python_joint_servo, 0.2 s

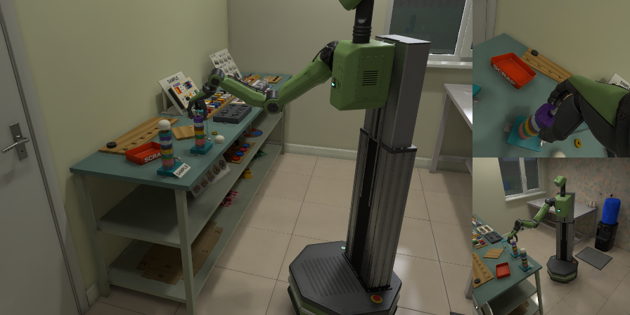R joints 42 22 79 -89 28, 649 -380 180, 0 0 -100, 79 -61 0, 53, tips 15 12 124, 24 80 125, 6 81 125, -10 40 66. Torso joints 727. Base. Camera 715 1330 741, -13 -90 -42, -99 15 -2
arm.servo_j([0.726, 0.382, 1.372, -1.549, 0.482])
arm.gripper.move(0.053)
arm.move_thumb(0.015, 0.012, 0.124)
arm.move_index(0.024, 0.080, 0.125)
arm.move_middle(0.006, 0.081, 0.125)
arm.move_ring(-0.010, 0.040, 0.066)
torso.move(0.727)
base.move(0.000, 0.000, 0.000)

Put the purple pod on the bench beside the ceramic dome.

arm.servo_j([0.722, 0.380, 1.375, -1.548, 0.484])
arm.gripper.move(0.046)
arm.move_thumb(0.015, 0.016, 0.124)
arm.move_index(0.024, 0.075, 0.125)
arm.move_middle(0.006, 0.076, 0.125)
